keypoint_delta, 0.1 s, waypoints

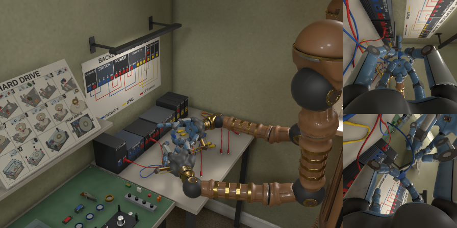R 0 877 1348, -85 0 -53, 0 -100 0, 9, tips 0 -14 162, 116 0 176, -1 14 162, -115 0 177. L 2 876 1256, -28 0 96, -68 -71 -20, 43, tips 0 32 179, 31 0 179, 0 -31 179, -31 0 179. Base. Camera 1011, 0 49 87, 100 0 0

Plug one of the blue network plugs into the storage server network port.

R501500500499491501499509501t500513490m501480484r499500499 L502499501496498500502505501t500498500i498500500m500501501r502500500 B500499500
